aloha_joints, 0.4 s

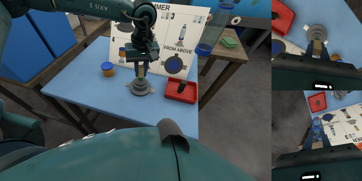R joints 120 13 -95 43 -70 112 -141, 559 -144 1085, 0 0 -100, 11 99 0, 29. L joints 112 26 -111 101 -72 76 -91, 441 81 854, 0 0 -100, -34 94 0, 21. Torso joints 249. Base. Head 14 51. Camera 103 18 1171, 61 15 -78, 24 -97 0
[1.956, 0.454, -1.930, 1.758, -1.256, 1.335, -1.590, 0.19, 2.090, 0.221, -1.666, 0.748, -1.223, 1.954, -2.460, 0.27, 0.249, 0.000, 0.000, 0.000, 0.242, 0.897]

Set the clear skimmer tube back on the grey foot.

[1.939, 0.454, -1.940, 1.766, -1.275, 1.316, -1.581, 0.09, 2.091, 0.220, -1.666, 0.748, -1.222, 1.954, -2.460, 0.15, 0.249, 0.000, 0.000, 0.000, 0.242, 0.897]
